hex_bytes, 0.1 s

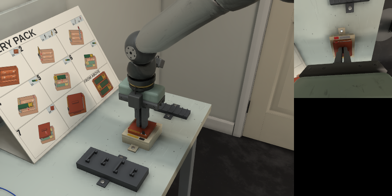R -15 534 659, 0 100 0, 90 0 -44, 5. Camera 1387, 0 57 82, 100 0 0

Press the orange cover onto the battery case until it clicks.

8008008008087FA801CD5
